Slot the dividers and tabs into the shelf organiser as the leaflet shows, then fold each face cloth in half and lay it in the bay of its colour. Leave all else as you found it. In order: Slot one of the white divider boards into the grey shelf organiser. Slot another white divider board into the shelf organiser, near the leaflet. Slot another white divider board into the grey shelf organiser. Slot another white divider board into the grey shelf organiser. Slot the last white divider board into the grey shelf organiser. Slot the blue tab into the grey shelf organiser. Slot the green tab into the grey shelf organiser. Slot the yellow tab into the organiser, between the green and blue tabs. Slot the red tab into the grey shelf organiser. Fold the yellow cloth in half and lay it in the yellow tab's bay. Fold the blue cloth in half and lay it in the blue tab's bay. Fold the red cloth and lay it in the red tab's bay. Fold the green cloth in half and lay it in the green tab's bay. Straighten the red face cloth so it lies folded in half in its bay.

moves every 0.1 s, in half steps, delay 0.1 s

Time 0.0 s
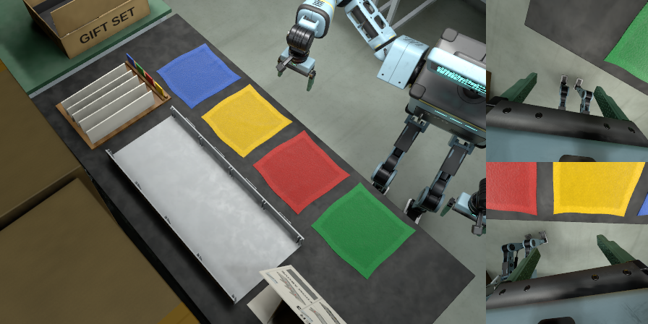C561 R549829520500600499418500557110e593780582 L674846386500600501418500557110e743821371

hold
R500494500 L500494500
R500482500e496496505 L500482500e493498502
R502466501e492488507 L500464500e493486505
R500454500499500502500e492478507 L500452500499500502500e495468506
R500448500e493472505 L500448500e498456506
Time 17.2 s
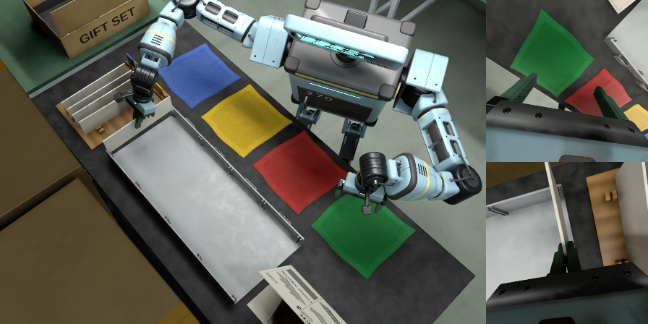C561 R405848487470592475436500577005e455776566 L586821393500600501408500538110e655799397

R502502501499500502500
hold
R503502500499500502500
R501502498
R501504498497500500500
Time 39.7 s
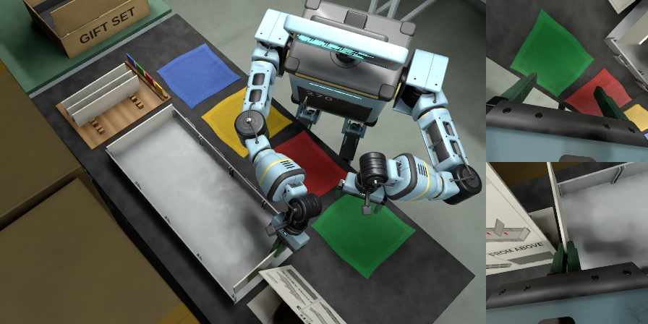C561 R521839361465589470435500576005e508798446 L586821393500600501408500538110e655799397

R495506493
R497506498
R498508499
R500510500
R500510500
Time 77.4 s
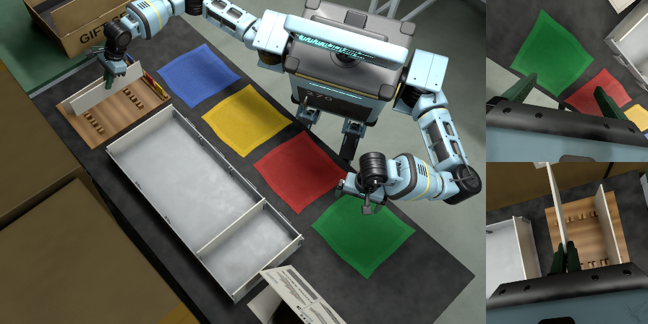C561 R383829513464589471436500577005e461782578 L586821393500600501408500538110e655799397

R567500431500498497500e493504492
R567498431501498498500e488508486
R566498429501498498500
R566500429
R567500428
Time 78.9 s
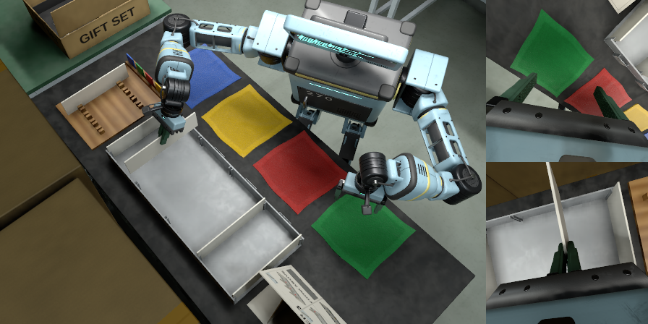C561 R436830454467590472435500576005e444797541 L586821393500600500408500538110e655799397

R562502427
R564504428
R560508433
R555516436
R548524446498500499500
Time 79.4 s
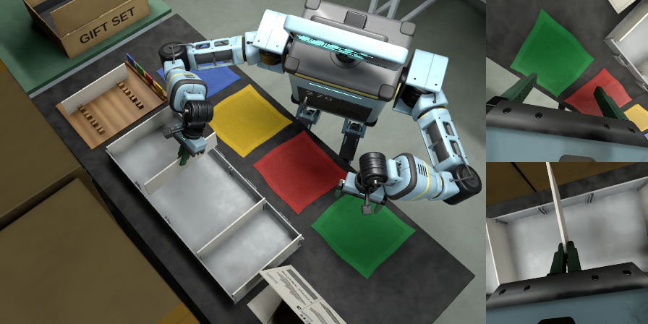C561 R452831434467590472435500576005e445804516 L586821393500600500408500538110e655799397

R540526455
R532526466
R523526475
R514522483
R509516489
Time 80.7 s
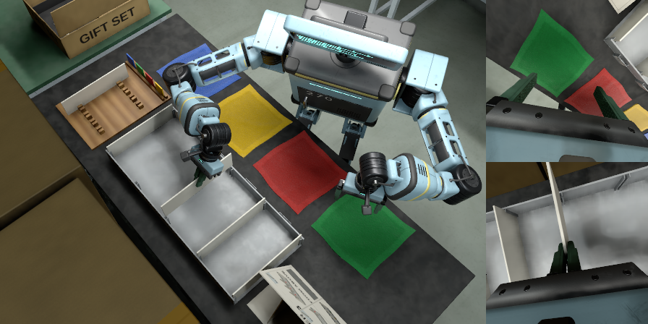C561 R462840423467590471435500576005e448809505 L586821393500600501408500538110e655799397

R502510501e500496500
R502510501
R500508500
R500510500
R500508500
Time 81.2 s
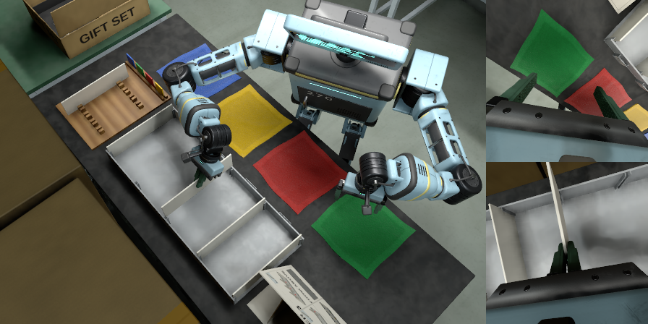C561 R462843423466590472435499576005e448809506 L586821393500600501408500538110e655799397

R500508500
R500508500
hold
hold
R502500501
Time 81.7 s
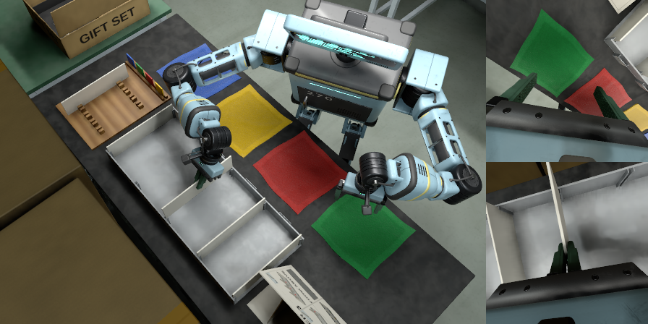C561 R462845423466590472435499576005e448810506 L586821393500600501408500538110e655799397

hold
hold
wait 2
R498498499
hold
R498500499
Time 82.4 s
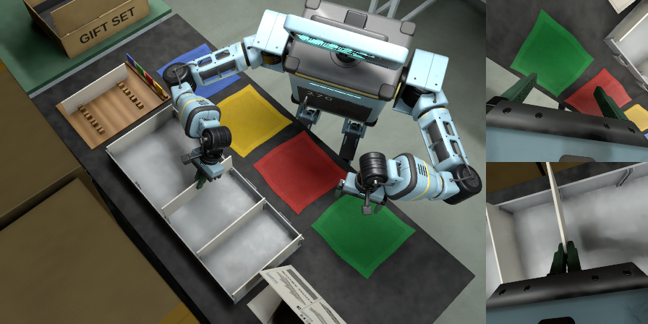C561 R462845423466590472435499576005e448810506 L586821393500600501408500538110e655799397

R497500498
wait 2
R498500499
hold
R500500500
hold
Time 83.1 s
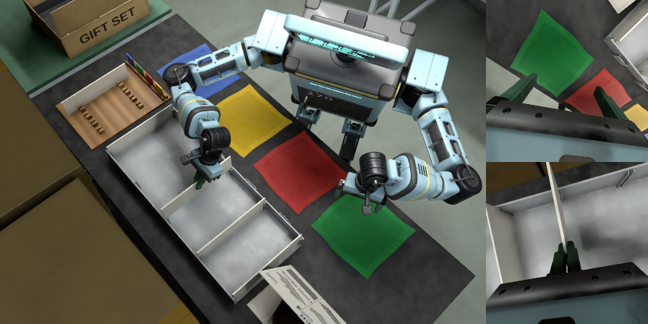C561 R461845423466590472435499576005e448810506 L586821393500600501408500538110e655799397

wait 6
R500500500499502502500
R500502500
R500502500499500502500
R500502500
R502502501499500502500
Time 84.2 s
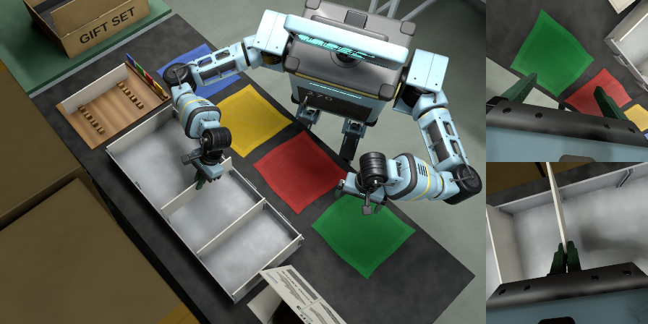C561 R461845423466589472435499576005e448810506 L586821393500600501408500538110e655799397

hold
R500502500499500502500
R500504500
R503504500499500502500
hold
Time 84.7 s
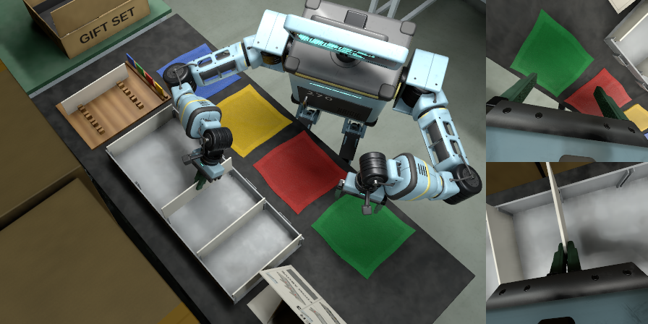C561 R461846423464589471435499576005e448811506 L586821393500600501408500538110e655799397

R503502500498500503500
R500504500
R500504500
R501504498
R501504498
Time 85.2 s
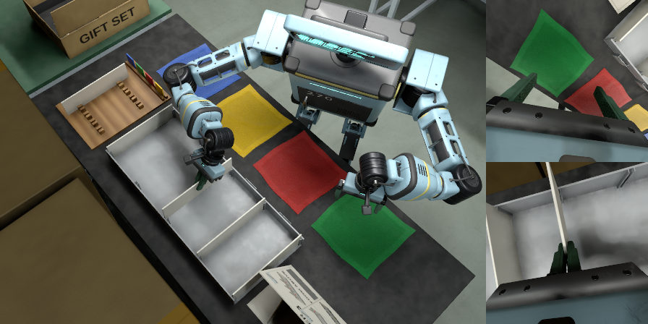C561 R462847423463588470435499576005e448811507 L586821393500600501408500538110e655799397

R501504498
R500504500
hold
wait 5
R500502500
R500506500
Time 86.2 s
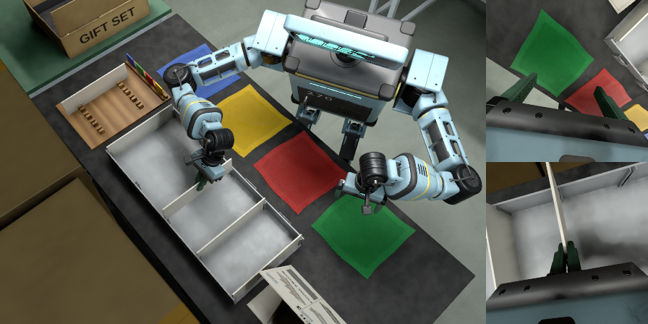C561 R462848423463588470435499576005e448812507 L586821393500600501408500538110e655799397

R500510503
R500512503
R500512500
R500512500
R500510500
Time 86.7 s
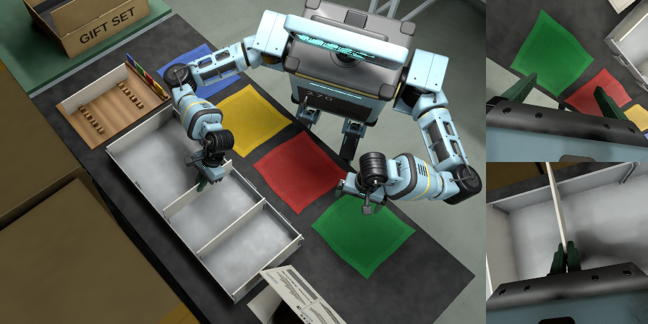C561 R462851423463588470435499576005e448813507 L586821393500600501408500538110e655799397

R500510500
R500510500
R500510500
R500510500
R500512500
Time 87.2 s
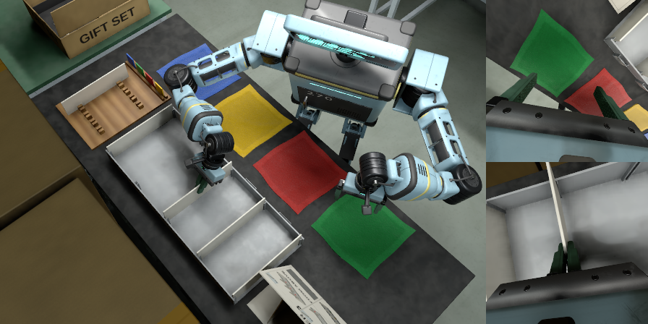C561 R462854423463588470435499576005e448814508 L586821393500600501408500538110e655799397

R502512501
R502510501
R500510500
R500510500
R500510500
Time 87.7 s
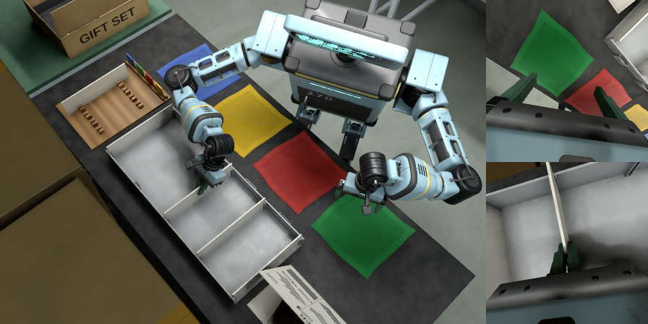C561 R462857423463588470435499576005e449815508 L586821393500600501408500538110e655799397

R500510500
R500510500
R500512500
hold
R498500499500500500500
hold
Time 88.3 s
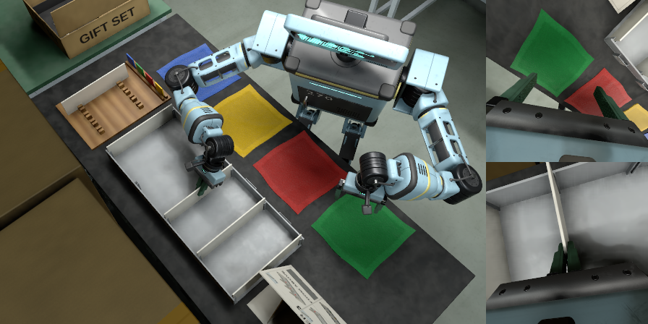C561 R462858423464588470435499576005e449816508 L586821393500600500408500538110e655799397

hold
hold
hold
hold
R500502500500500500515
hold
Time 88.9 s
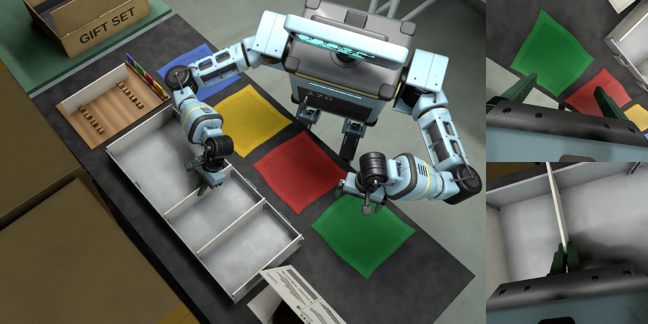C561 R461858423464588470435499576005e449816508 L586821393500600500408500538110e655799397

hold
hold
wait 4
R500490500
R500482500
R500472500
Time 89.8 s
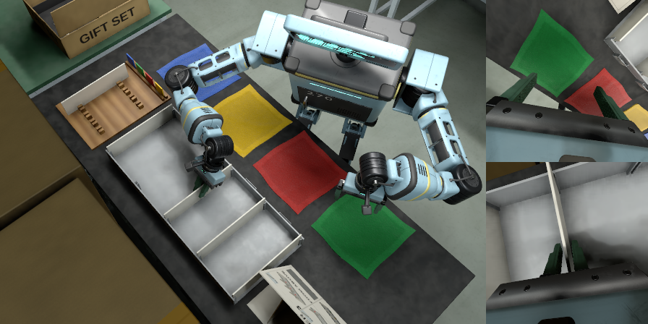C561 R461857423464588470435499576020e449815508 L586821393500600501408500538110e655799397

R500464500500500500503
R500454500
R498448503
R490448513
R476456527
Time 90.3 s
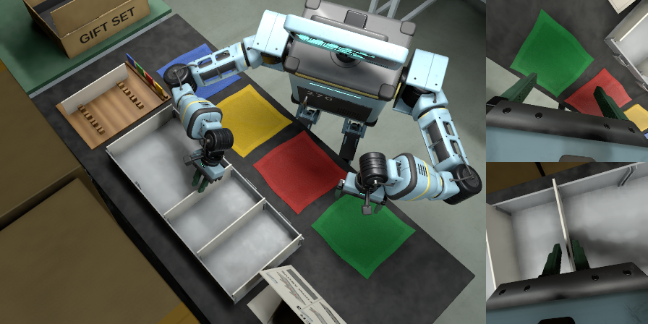C561 R461845423464588470435499576023e448811508 L586821393500600501408500538110e655799397

R457470548
R443484562e481470582
R437492570e485466593
R436496572
R434500571
